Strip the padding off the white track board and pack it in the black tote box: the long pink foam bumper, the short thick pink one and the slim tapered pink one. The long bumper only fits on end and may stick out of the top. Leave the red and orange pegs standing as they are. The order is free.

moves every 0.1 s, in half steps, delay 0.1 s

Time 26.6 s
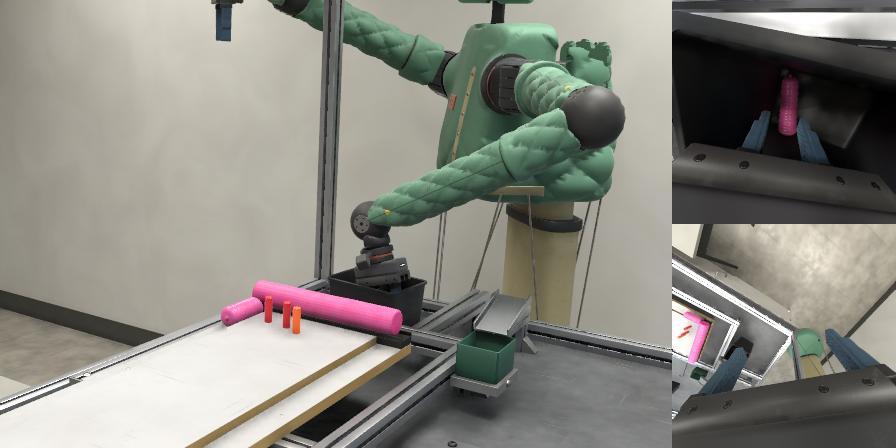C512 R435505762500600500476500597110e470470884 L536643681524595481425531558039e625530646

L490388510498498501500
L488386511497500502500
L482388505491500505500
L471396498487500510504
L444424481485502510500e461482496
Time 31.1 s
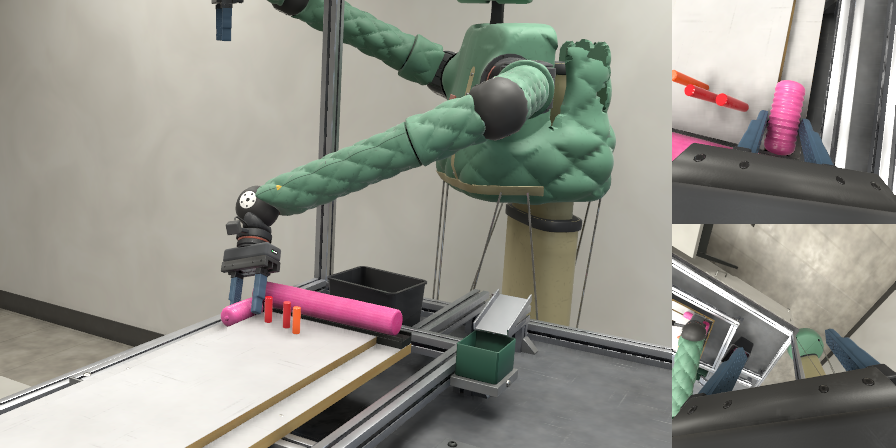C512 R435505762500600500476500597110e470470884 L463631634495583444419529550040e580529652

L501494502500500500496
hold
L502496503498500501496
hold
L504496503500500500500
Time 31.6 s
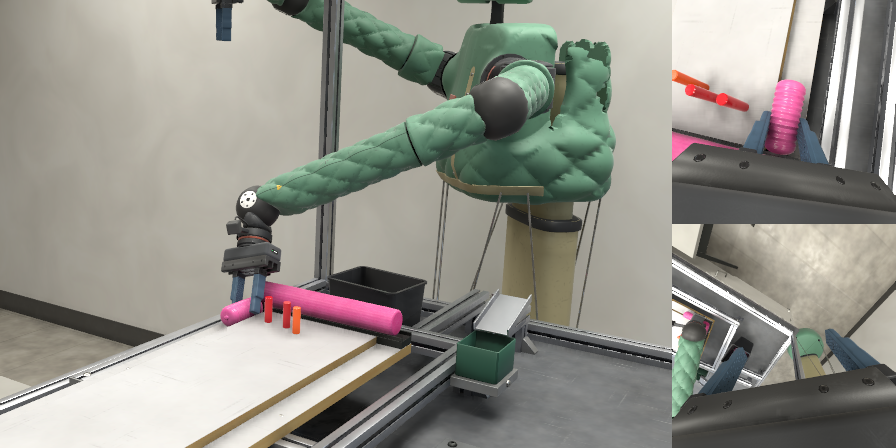C512 R435505762500600500476500597110e470470884 L463631634495583444419529550037e580529652

hold
L501496502500500500496
hold
hold
L501496502500500500506
L501490502
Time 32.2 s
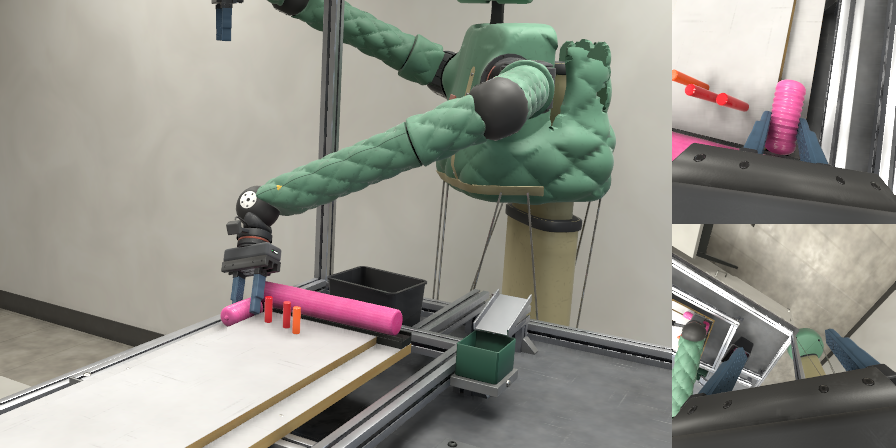C512 R435505762500600500476500597110e470470884 L463631634495583444419529550036e580529652

L500468500
L503442501e492484502
L511418508503498498500e505474497
L521406518510498497500e516474496
L537410530515500494500e530476492
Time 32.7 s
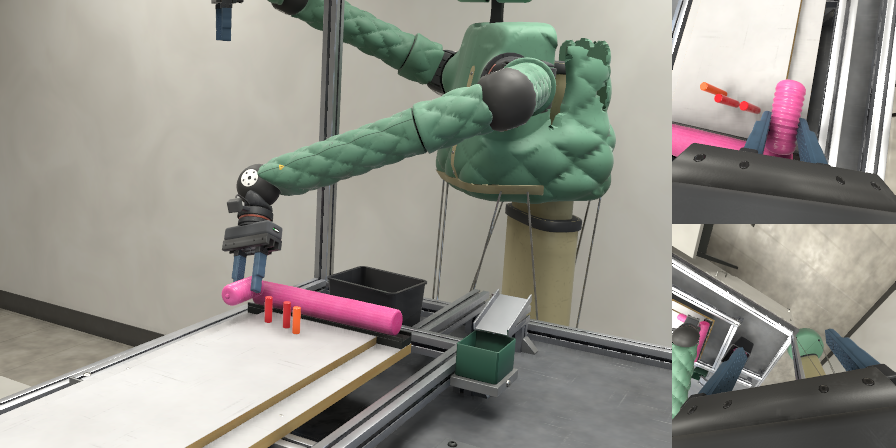C512 R435505762500600500476500597110e470470884 L465616635496585447419528551035e586523651

L551416543518500495500
L570446555519498494500
L581476563518498492500
L588496568518500492500
L586504569518500495500e549504493
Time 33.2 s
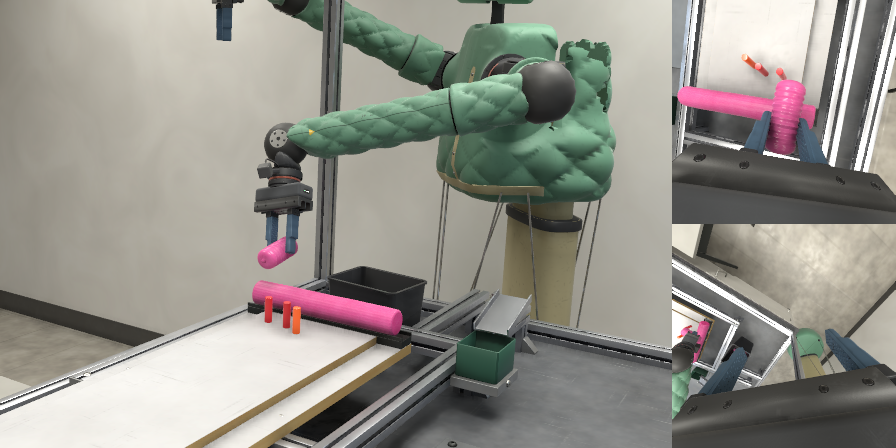C512 R435505762500600500476500597110e470470884 L483604649501592461420524555035e604521647

L592508570518498495500
L590506571518498492500
L589506570518500492500
L589506570517500493500
L591508569517500493500
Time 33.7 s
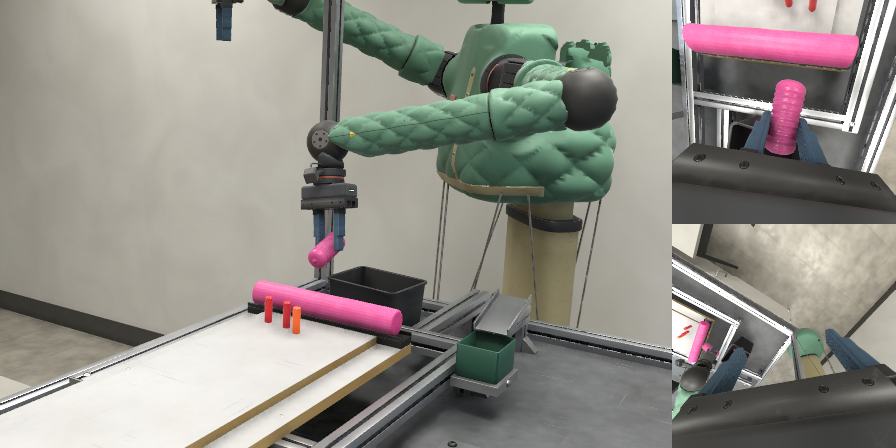C512 R435505762500600500476500597110e470470884 L506606667506597476421519558035e622523646

L591508569518500495500e551508501
L585508567518498495500e546506500
L575506561515498494500e539506504
L562504550511500496500
L544502535510500497500
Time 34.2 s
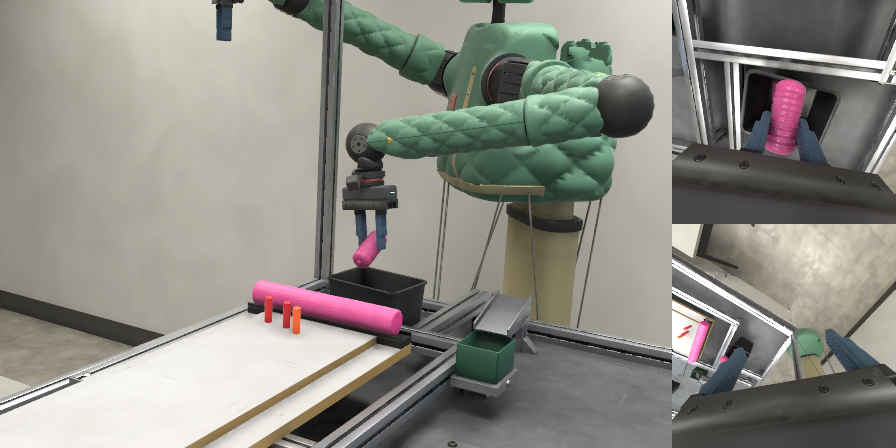C512 R435505762500600500476500597110e470470884 L527608683510599489422514560035e638526647

L521500518
hold
hold
hold
L504520503
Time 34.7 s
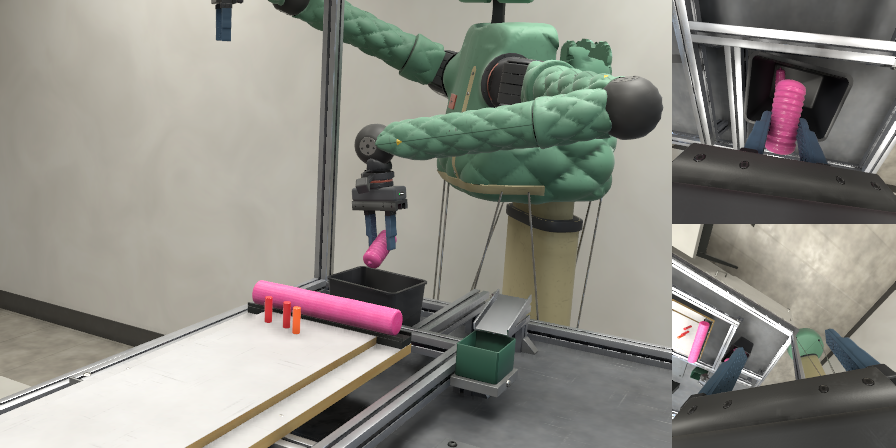C512 R434505762500600500476500597110e470470883 L530609685511599492422514560035e640526647

L502548503
L502572503
L499584503
L502594503e451510495
L500592504e445506496
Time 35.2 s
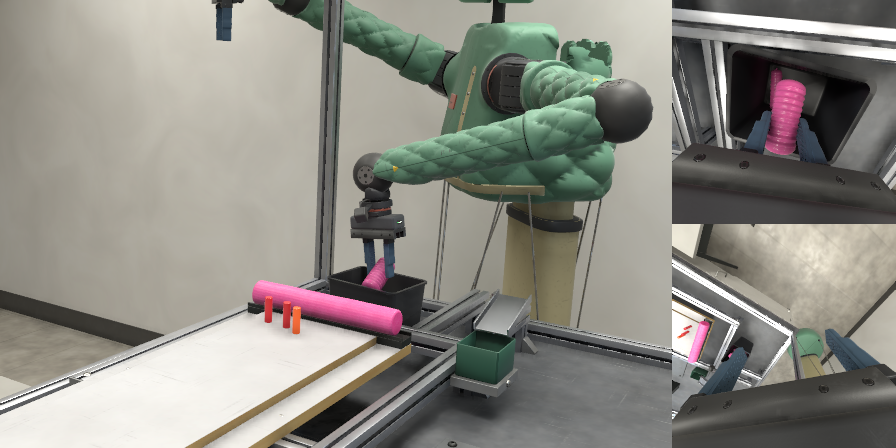C512 R435505762500600500476500597110e470470883 L530629685511599492422514560035e633528646

L499584503
L502574503
L505558504
L502542503
L501534502
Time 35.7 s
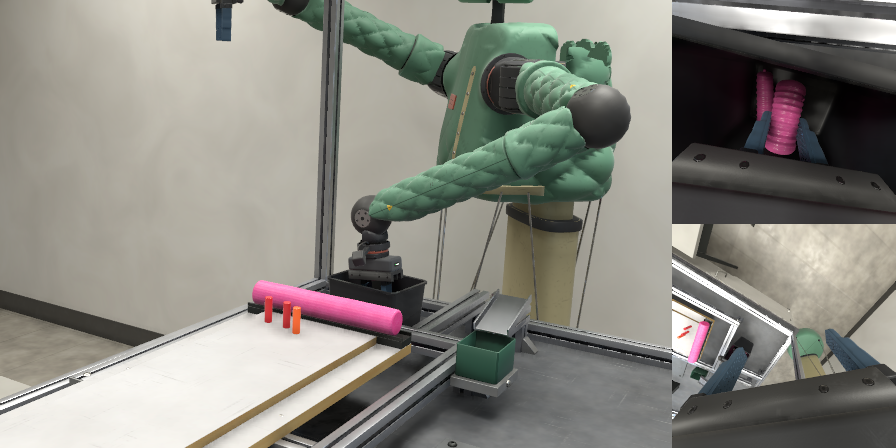C512 R435505762500600500476500597110e470470884 L530649686511599492422514560035e624531646

L501528502500500500513
L501516502
hold
hold
hold
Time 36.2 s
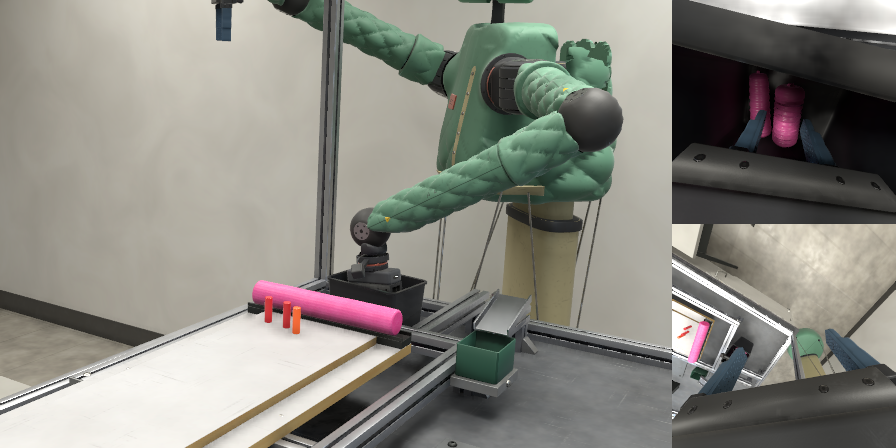C512 R435505762500600500476500597110e470470884 L529653685511599492422514560048e622532646

hold
L502468503
L502438503
L501414502
L502398503500502500500
L500392504498506501500
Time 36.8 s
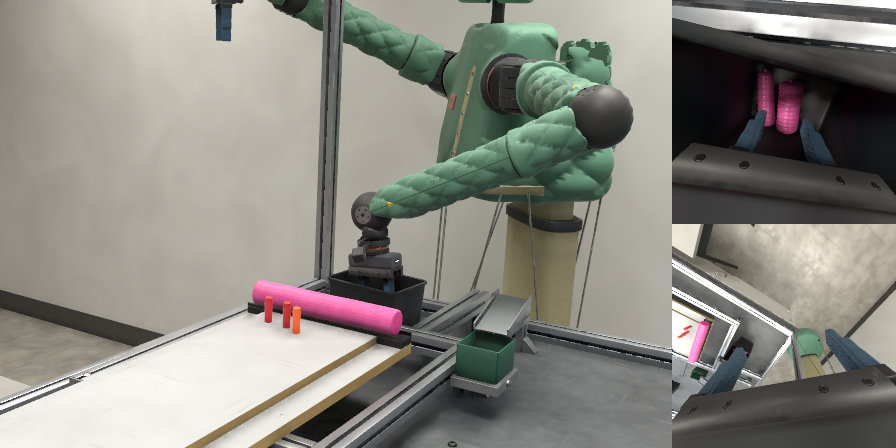C512 R435505762500600500476500597110e470470884 L529639685511599492422514561048e631529646

L499392503499512503500
L498402501501524506500
L499418498502532508500
L498430488502536508500
L496446477502536508504
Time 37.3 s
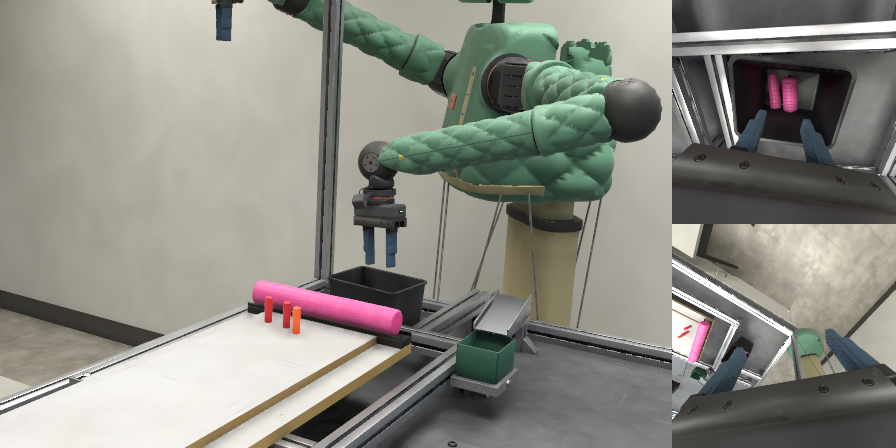C512 R435505762500600500476500597110e470470883 L529616685505599491432510573048e641527647

L494462464501536511500
L493474451501536511508
L492484440501536511500
L492492431501536511504
L491496430501536511500e519506505
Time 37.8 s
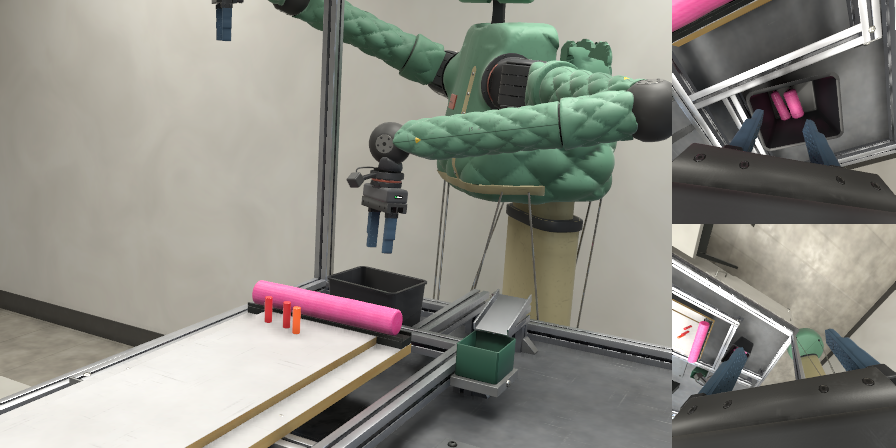C512 R435505762500600500476500597110e470470884 L527607672492599494463503593060e654527649

L492494429501536511504e515508506
L492494429501536511500e509506504
L492494429501536511503e504502503
L492496431501536511500e495502498
L491494430501536511504e490502499
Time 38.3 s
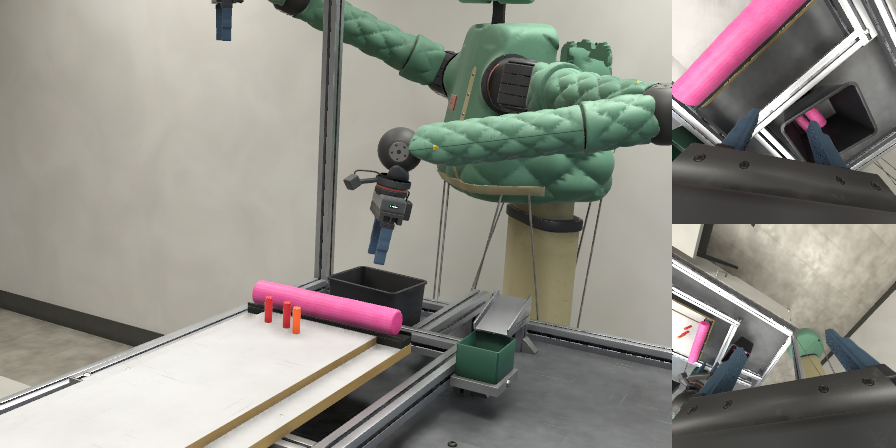C512 R435505762500600500476500597110e470470884 L524607654482598500493499600067e659529651

L493498430500536509500
L493498430499536510504
L493504430501536511500
L493504433501536511503
L493504438501534511500
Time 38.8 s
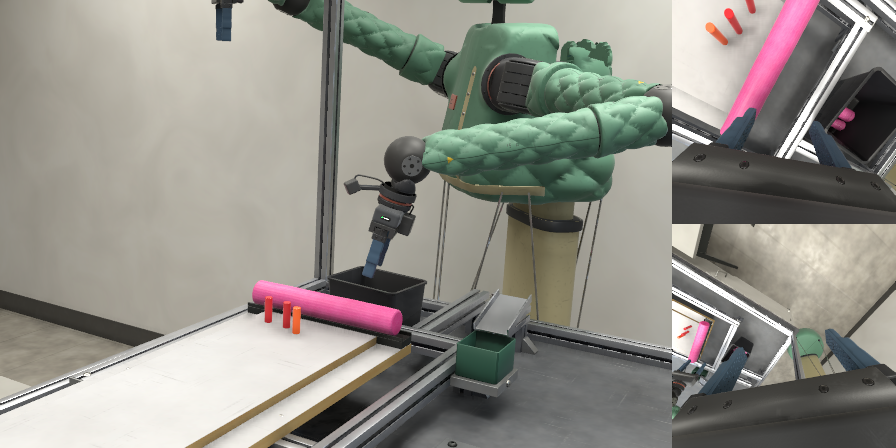C512 R435505762500600500476500597110e470470884 L522607634475596509527498596075e659529651

L495506441500532509500
L499506457499522507500
L499502473498516505500
L499498487499508503500
hold
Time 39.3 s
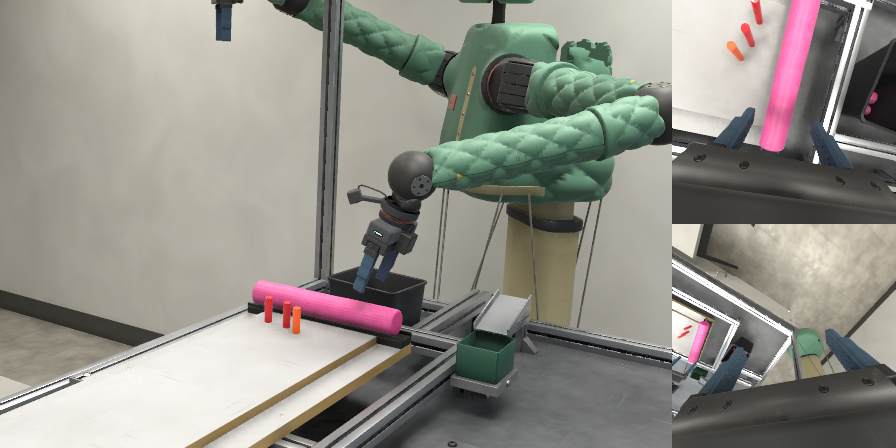C512 R435505762500600500476500597110e470470884 L520610620471594517551500586078e655528650

hold
hold
L495518507
L490540510
L486550512
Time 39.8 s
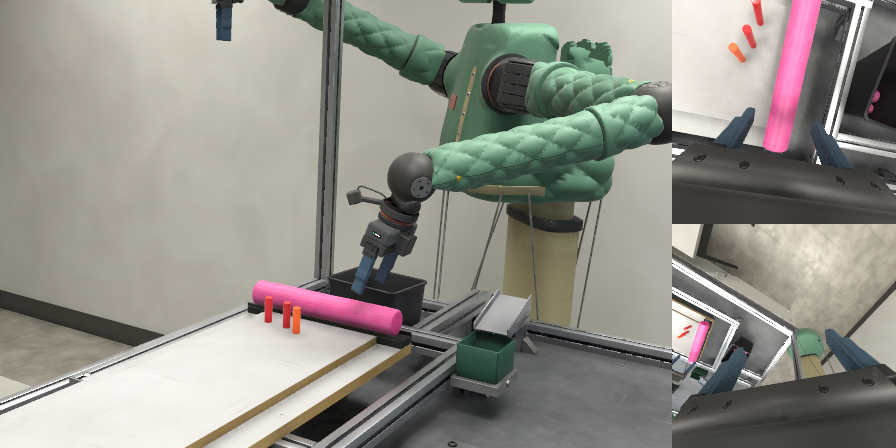C512 R435505762500600500476500597110e470470884 L519613620471594517551500586078e652528649

L486550512
L489542513
L492534511
L494528510
L493524508
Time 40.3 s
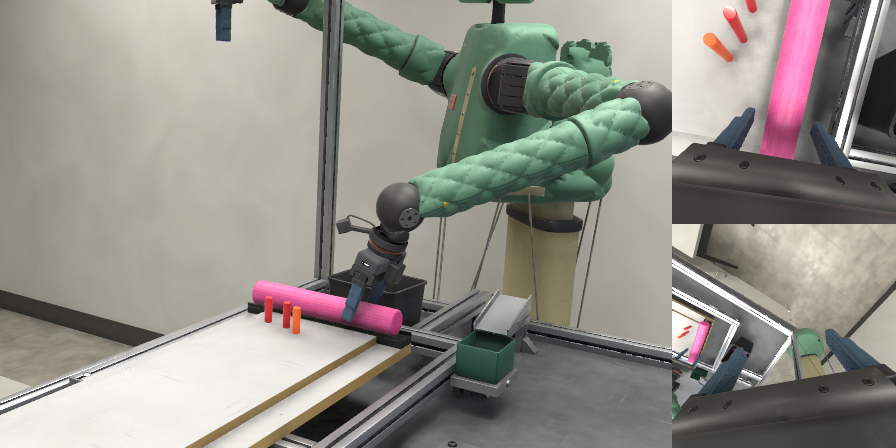C512 R435505762500600500476500597110e470470884 L516626622471594517551500586078e646528648

L497512506
hold
hold
L501496502500500500494
hold
